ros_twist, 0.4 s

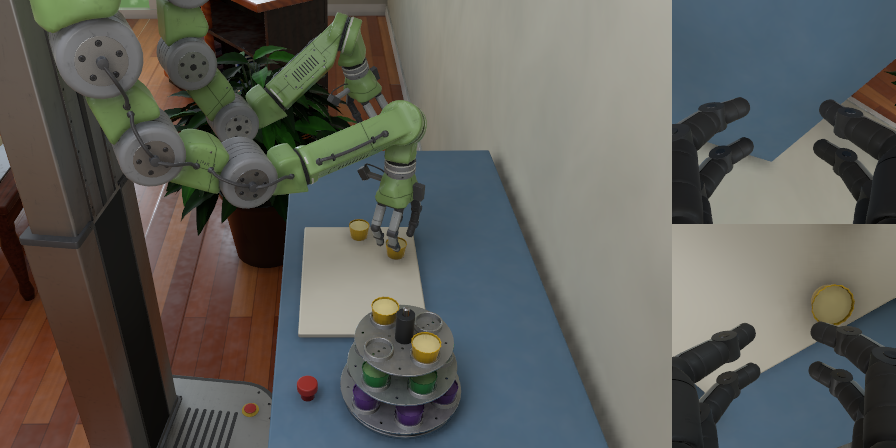R 511 60 107, 0 -1 -100, 43 90 -1, 42, tips 19 -29 146, 18 29 146, -18 29 146, -18 -29 146. L 437 432 172, 27 22 -94, -62 78 0, 54, tips 19 35 146, 18 -35 147, -18 -34 146, -18 34 146. Base. Camera 518 -1054 919, -9 81 -58, 99 12 0

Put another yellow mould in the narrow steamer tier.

right_twist: {linear: {x: 0.003, y: 0.128, z: -0.044}, angular: {x: -0.01, y: 0.02, z: 0.02}}
right_gripper: {position: 0.042}
right_thumb: {thumb_x: 0.000, thumb_y: 0.000, thumb_z: 0.000}
right_index: {index_x: 0.000, index_y: 0.000, index_z: 0.000}
right_middle: {middle_x: 0.000, middle_y: 0.000, middle_z: 0.000}
right_ring: {ring_x: 0.000, ring_y: 0.000, ring_z: 0.000}
left_twist: {linear: {x: 0.000, y: 0.000, z: 0.000}, angular: {x: 0.00, y: 0.00, z: 0.00}}
left_gripper: {position: 0.054}
left_thumb: {thumb_x: 0.000, thumb_y: 0.000, thumb_z: 0.000}
left_index: {index_x: 0.000, index_y: 0.000, index_z: 0.000}
left_middle: {middle_x: 0.000, middle_y: 0.000, middle_z: 0.000}
left_ring: {ring_x: 0.000, ring_y: 0.000, ring_z: 0.000}
cmd_vel: {linear: {x: 0.000, y: 0.000}, angular: {z: 0.000}}
